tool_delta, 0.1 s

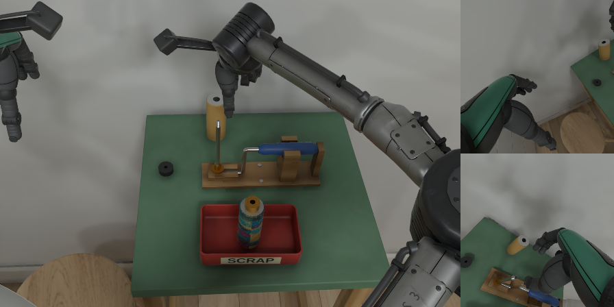R 15 529 589, 1 100 -1, 1 1 100, 52, tips 15 13 124, 24 80 126, 6 80 125, -10 40 66, -21 39 60. L -261 413 445, 0 100 0, 13 0 -99, 96, tips 15 12 123, 21 -106 124, 4 -106 125, -13 -107 122, -28 -104 102. Base. Camera 708, 2 75 66, 100 -3 0

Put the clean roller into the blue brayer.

R511546499499500500499t500500500i500500500m500500500r500500500l500500500 L500500500500500500500 B500500500
